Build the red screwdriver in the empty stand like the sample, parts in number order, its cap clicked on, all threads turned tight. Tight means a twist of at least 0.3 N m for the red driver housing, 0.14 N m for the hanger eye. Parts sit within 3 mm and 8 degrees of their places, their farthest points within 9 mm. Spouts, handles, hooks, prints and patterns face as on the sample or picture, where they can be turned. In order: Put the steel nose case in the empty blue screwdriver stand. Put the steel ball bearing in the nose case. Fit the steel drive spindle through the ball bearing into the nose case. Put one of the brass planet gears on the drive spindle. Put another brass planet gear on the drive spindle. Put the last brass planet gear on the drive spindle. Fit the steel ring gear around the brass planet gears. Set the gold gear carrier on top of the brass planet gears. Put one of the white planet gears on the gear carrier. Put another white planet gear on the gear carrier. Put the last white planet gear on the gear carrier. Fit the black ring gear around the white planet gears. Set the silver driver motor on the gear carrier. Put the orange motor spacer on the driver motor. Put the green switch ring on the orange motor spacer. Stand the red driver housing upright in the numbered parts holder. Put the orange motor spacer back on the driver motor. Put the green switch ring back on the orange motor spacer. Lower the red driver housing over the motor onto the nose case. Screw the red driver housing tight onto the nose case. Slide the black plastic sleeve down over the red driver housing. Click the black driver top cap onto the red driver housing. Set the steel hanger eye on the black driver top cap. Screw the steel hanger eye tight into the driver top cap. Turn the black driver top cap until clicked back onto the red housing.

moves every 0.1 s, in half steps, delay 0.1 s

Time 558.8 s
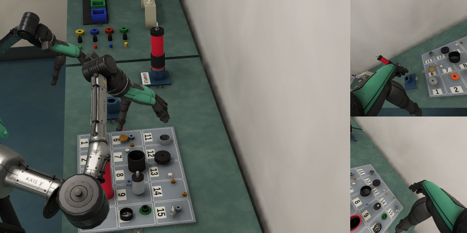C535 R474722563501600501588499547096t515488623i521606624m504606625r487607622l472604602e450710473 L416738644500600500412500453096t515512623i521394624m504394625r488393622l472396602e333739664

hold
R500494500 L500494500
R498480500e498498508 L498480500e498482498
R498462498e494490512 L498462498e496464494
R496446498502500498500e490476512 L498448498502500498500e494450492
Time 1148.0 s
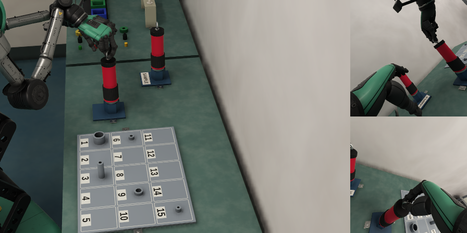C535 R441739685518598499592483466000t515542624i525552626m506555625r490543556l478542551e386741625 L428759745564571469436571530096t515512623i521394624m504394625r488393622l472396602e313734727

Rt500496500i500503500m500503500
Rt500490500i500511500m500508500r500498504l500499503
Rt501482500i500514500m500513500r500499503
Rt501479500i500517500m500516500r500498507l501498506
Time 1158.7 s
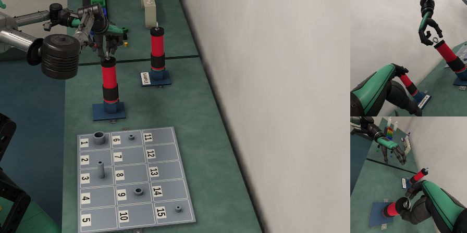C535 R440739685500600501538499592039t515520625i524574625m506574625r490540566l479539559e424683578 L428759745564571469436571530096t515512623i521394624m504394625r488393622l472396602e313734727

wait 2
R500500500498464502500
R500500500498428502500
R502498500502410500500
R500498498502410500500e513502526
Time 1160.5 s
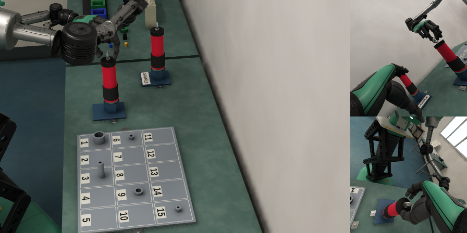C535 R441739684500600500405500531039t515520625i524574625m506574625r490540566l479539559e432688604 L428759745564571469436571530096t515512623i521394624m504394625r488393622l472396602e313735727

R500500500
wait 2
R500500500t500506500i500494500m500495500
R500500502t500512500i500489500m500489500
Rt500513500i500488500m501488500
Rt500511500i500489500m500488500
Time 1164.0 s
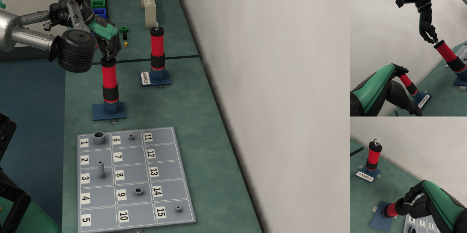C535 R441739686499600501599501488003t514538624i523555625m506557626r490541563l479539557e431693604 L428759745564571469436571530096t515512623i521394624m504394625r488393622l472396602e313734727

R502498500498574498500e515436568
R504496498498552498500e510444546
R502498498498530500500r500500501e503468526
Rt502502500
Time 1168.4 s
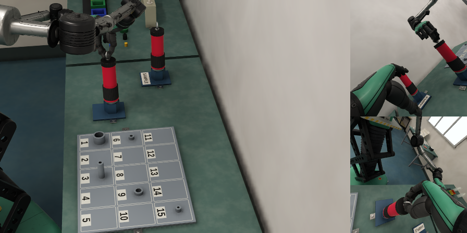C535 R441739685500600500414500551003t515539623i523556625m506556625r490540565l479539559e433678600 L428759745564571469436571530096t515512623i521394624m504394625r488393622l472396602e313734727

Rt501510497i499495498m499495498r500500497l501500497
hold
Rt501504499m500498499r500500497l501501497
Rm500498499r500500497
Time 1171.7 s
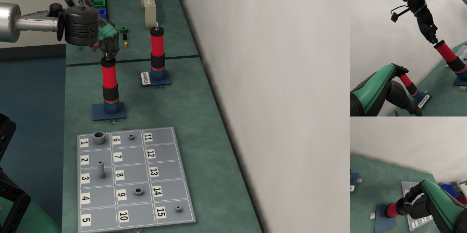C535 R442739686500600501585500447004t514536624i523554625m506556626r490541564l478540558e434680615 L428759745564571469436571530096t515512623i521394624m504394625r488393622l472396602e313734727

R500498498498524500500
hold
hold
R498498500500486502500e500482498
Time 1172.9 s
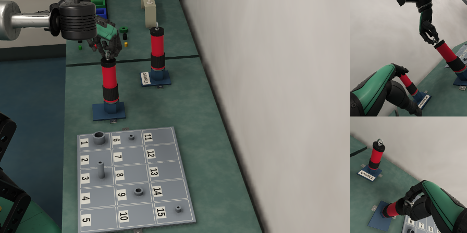C535 R441739686500600500600500510014t514532624i524560625m506561625r490541564l478540558e433671604 L428759745564571469436571530096t515512623i521394624m504394625r488393622l472396602e313734727

R496498498502394502500t501491500i500513499
R496500496502394500500i500505500r500500501l501499501
R498500496502400502500
R498500498502408502500
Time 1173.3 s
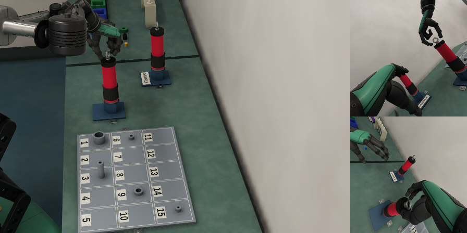C535 R440739686500600499568500574037t515521624i524574625m506573625r490541566l479539559e429672586 L428759745564571469436571530096t515512623i521394624m504394625r488393622l472396602e313734727

R500498498502414502500
R502498498502418502500e496496490
R504498498502420502500
R502498498502420502500
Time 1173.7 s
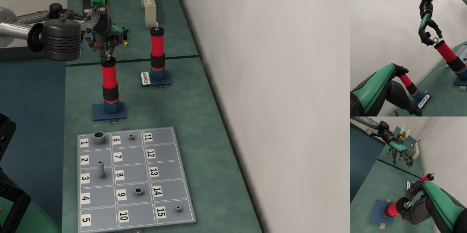C535 R440739685500600499514501599037t515521624i524573625m506573625r490541566l479539560e426672580 L428759745564571469436571530096t515512623i521394624m504394625r488393622l472396602e313734727

R502500496500418502500
R502500496502408502500
R500498498502400502500
R500498498502404502500
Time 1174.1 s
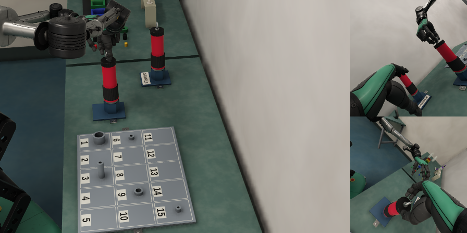C535 R440739685500600500454500589037t515521624i524573625m506573625r490541566l479539560e429673585 L428759745564571469436571530096t515512623i521394624m504394625r488393622l472396602e313734727

R500498498502416500500e518504565
R500500498500440500500
R500498500500462500500
R500498500500482500500
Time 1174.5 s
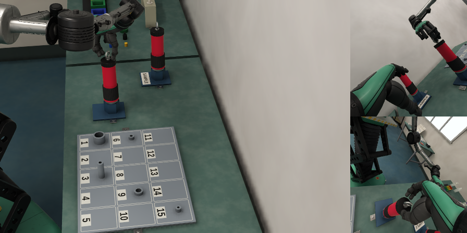C535 R440739684500600500416500555037t515521624i524573625m506573625r490541566l479539560e432675598 L428759745564571469436571530096t515512623i521394624m504394625r488393622l472396602e313734727

hold
hold
hold
Rt500502500i500498500m500497500
R500500500t500508500i500492500m500491500
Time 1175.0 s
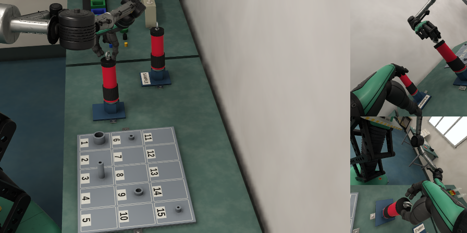C535 R441739684500600500414500550037t515521624i524573625m506573625r490541566l479539560e433675600 L428759745564571469436571530096t515512623i521394624m504394625r488393622l472396602e313734727

Rt500512500i500489500m500488500
Rt500511500i500488500m500488500
Rt500508500i500495500m500494500
R500500500t500503500i500495500m500496500
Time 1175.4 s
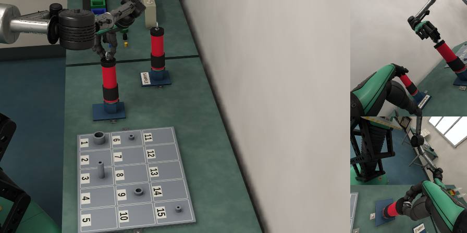C535 R441739684500600500414500550012t515533624i524561625m506559626r490541566l479539560e433675600 L428759745564571469436571530096t515512623i521394624m504394625r488393622l472396602e313734727

Rt500499500i500499500m500499499
Rt500506498i499495499m500495498r500500499l500500499
Rt500501500i500499500m500499500r500499500l500501500
Rt500504499i500498499m500498499
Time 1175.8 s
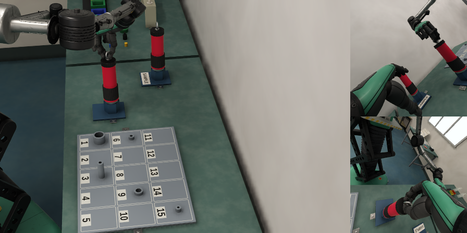C535 R441739684500600500414500550004t515537623i523557625m506556625r490541566l479539559e433675600 L428759745564571469436571530096t515512623i521394624m504394625r488393622l472396602e313734727

Rt501510496i499495498m500495497r500500497l500500498
Rt502515494i499493497m499493496r500500497l500500497
Rt501508497i499496499m499496498r500500497l501500497
Ri499496499m500496499r500500497l501501498
Ri499495498l501501498
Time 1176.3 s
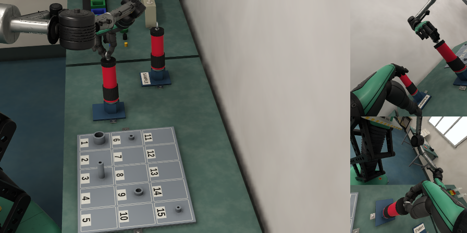C535 R441739685500600500414500550000t514542622i523555624m506554623r490540563l479539557e433675600 L428759745564571469436571530096t515512623i521394624m504394625r488393622l472396602e313734727

Rt502506498r500500497l500500498
Rt502505499r500500497l500500498
R500500500500506500500t502504499i500496499m499498499l500500498
R500500500500514500500t502504499r500501498l500501498
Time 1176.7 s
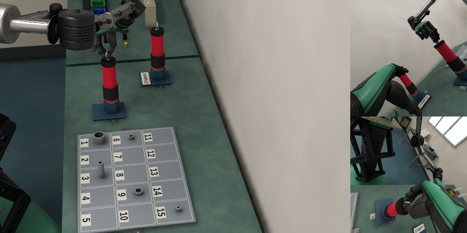C535 R441739685500600500414500550000t514541622i523554624m507553624r490540559l479540554e433675600 L428759745564571469436571530096t515512623i521394624m504394625r488393622l472396602e313734727

R498500498500526500500t502503499i499497499l500501498
R498500500500542500500t502501500i499498500m500499500
R500500500498570498500t502498501i499500500m500500501r499502499
R500502502498592498500r499501501l500500501e479486431
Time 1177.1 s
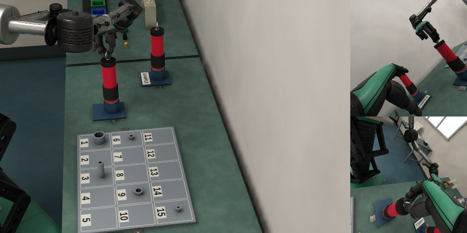C535 R440739685500600500424500565000t514541623i523554624m506554624r490541557l478541552e432675595 L428759745564571469436571530096t515512623i521394624m504394625r488393622l472396602e313734727

R498502502500598498500l500499502
R498500502500594500500i501500500r500500502
R498500502500588500500t501499500i501501500m500500499r500500502l501499502
R498502502500584500500t501498500r500499503l501500502
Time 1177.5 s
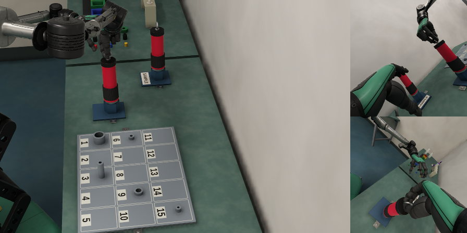C535 R440739685500600499479501598001t515539623i523555625m506555625r490542559l478540553e428673583 L428759745564571469436571530096t515512623i521394624m504394625r488393622l472396602e313734727

R498500502500580498500r500499503l501500502
R500500502500582498500t501502500m500498500l500500502
R502500504500586498500t501507499i499497500m500496499r500501500l501500500
R502500504500592498500t502511497i499495499m500494498r500501498l500501498
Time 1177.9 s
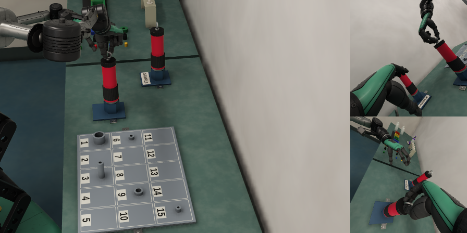C535 R440739685500600499536501593004t515537624i524556625m506556625r490541562l479540556e426672580 L428759745564571469436571530096t515512623i521394624m504394625r488393622l472396602e313734727

R502500504498600498500t501508498i499496499r500500497e524500559
R504500504498608498500t501504499i500497499r500501497l500500498
R504500502498612498500t501501500i500498500m500498500r500501497l500500498e530494595
R504500500498612498500t502500500i500499500m500499500r500501499
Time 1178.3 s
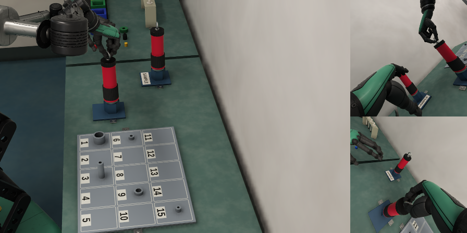C535 R441739686499600500587500550000t515541623i523554625m506553624r490542559l478541554e430673590 L428759745564571469436571530096t515512623i521394624m504394625r488393622l472396602e313734727

R504500500498612498500t502499500m499500500r500500501l500500501
R502500500496610498500r500499502e510512600
R502500498496598500500t502500500i500501500r500499503l501499503
R500500500496580500500t501500500r500499503e499502568
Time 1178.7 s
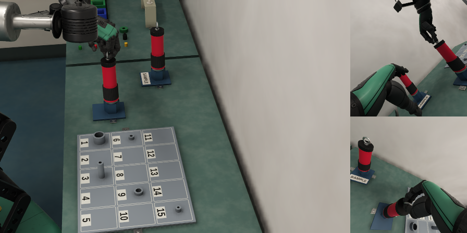C535 R442739686500600501597500474001t515538624i523554625m506554625r490542559l478541554e434674610 L428759745564571469436571530096t515512623i521394624m504394625r488393622l472396602e313734727

R500500500498556500500m501500500l501499502
R500500500498532500500r500500502l500500502e497490530
R500500498498514502500
Rt501500500r500500502
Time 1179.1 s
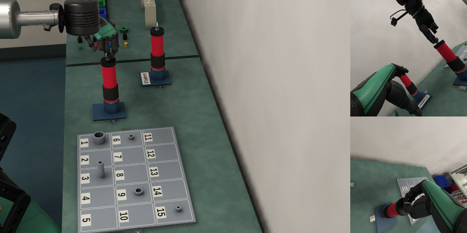C535 R442739686501600500578500437002t514537624i523555625m507555625r490541562l479539556e434674620 L428759745564571469436571530096t515512623i521394624m504394625r488393622l472396602e313734727

hold
R498500500500500500500l501500501
hold
hold
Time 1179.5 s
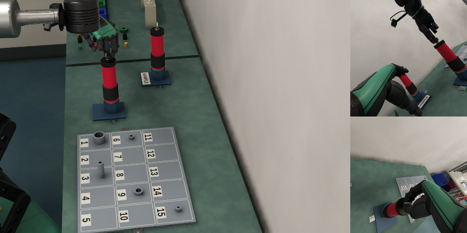C535 R442739686500600500576500435003t514537624i523555625m507555625r490541564l479540558e433674620 L428759745564571469436571530096t515512623i521394624m504394625r488393622l472396602e313734727

R500500500500488500500
R500498500500472500500t501500500
R498498502500454500500t500499500i500501500m500501500
R498500500500442500500t500498500i500502500m500502500
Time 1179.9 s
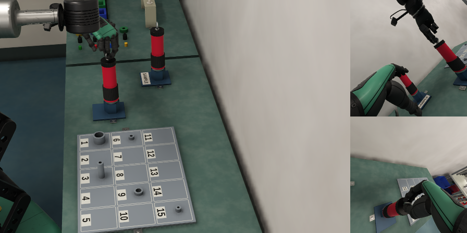C535 R442739686500600500582500443003t515537624i523555625m507555625r490541564l479540558e434673619 L428759745564571469436571530096t515512623i521394624m504394625r488393622l472396602e313734727

R496500500500430502500t500497500i500503500m500503500e500486448
R496500500502420502500t500497500i500503500m500503500
R496498500502414502500t500493500i500508500m500508500
R496500498502412500500t500488500i500514499m500513500r500500501l500500501e489494416
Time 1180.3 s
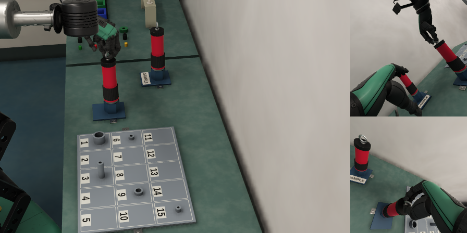C535 R441739686500600500599500487009t515534624i524559625m507558625r490541564l479540558e434671608 L428759745564571469436571530096t515512623i521394624m504394625r488393622l472396602e313734727

R496500498502404500500t500488500i500514499m500513500r500499501
R496500500502394502500t500493500i500508500r500499501l500499501
R498498498502394502500i500502501
R498498496502400502500i500499501
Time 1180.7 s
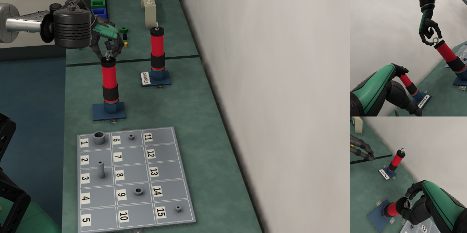C535 R440740686500600499585501552036t514522624i524574625m507572625r490540565l479539559e430671590 L428759745564571469436571530096t515512623i521394624m504394625r488393622l472396602e313734727

R498500496502408502500e482496457
R500500498502414502500
R502498498502418502500
R502498498502420502500
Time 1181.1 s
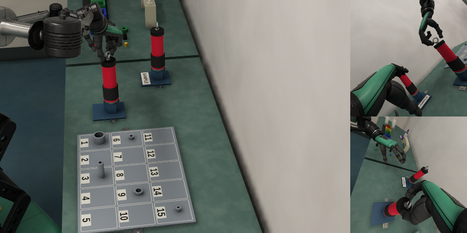C535 R440740685500600499534501594037t514521624i524573626m507573625r490540566l479539559e427671581 L428759745564571469436571530096t515512623i521394624m504394625r488393622l472396602e313734727

R502498496502420502500
R502500496502416500500
R502498498502404500500
R502498498502396502500
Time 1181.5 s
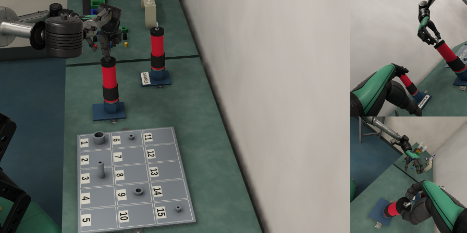C535 R440739685500600499478501598036t514521624i524573626m507573625r490540566l479539559e428672583 L428759745564571469436571530096t515512623i521394624m504394625r488393622l472396602e313734727

R500498498502402502500
R500500498500418502500
R500500498500442500500
R500500500500466500500
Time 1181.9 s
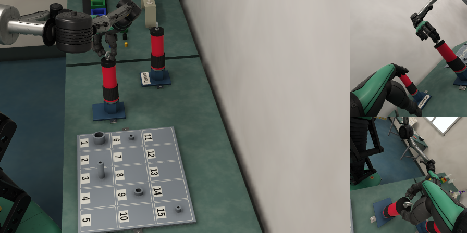C535 R441739684500600500423500564036t514521624i524573626m507573625r490540566l479539559e432674596 L428759745564571469436571530096t515512623i521394624m504394625r488393622l472396602e313734727

R500498500500484500500
hold
hold
Ri500499500
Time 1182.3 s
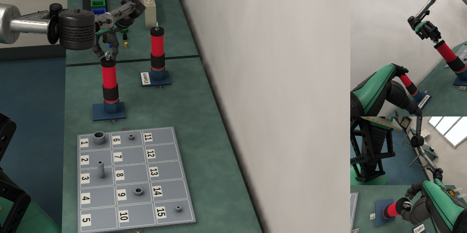C535 R440739684500600500413500550036t514521624i524573626m507573625r490540566l479539559e433675600 L428759745564571469436571530096t515512623i521394624m504394625r488393622l472396602e313734727

Rt501505500i500493500m500494500
Rt501511500i500488500m500488500
Rt500511500i500487500m500488500
Rt500510501i500494500m499495500
Rt500502500i500496499m499495500
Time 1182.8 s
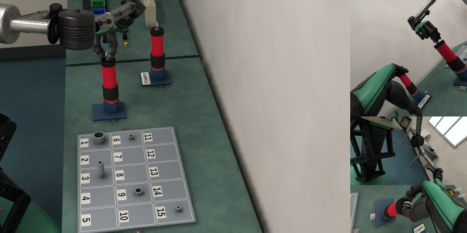C535 R440739684500600500414500550017t515530624i524561626m507562625r490540566l479539559e433675600 L428759745564571469436571530096t515512623i521394624m504394625r488393622l472396602e313734727

R500500500t500504500
Rt500504498i500496499m500497499
Rt501511496i499494498m500495497r500501498l500501498
Rt500502499i500501500m500499499r500500501l500501500
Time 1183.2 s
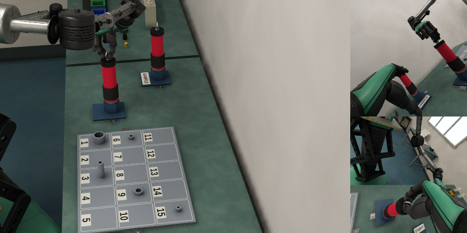C535 R441739684500600500414500550006t515536624i524557625m506558625r490540566l479539559e433675600 L428759745564571469436571530096t515512623i521394624m504394625r488393622l472396602e313734727

Rt501506498i499498499m500496499r500500499l500500499
Rt502513496i499494498m500494498r500500497l500500498
Rt502518493i498491497m500492496r500500497l501500497
Rt502514494r500500497
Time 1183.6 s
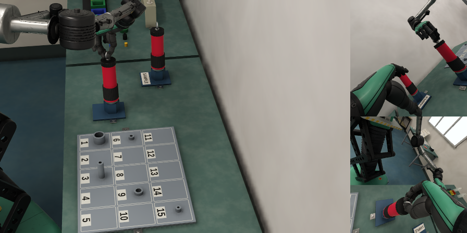C535 R441739684500600500414500550000t515542622i523555624m506554624r490540564l478539558e433675600 L428759745564571469436571530096t515512623i521394624m504394625r488393622l472396602e313734727

Rt502510497i499493498m499495498r500500497l501501498
Rt502506498i500495498m499497499l500501498
Rt502504499i500497499m499498500r500500497l500500498
Rt502502499i499498499m500499500l500500498
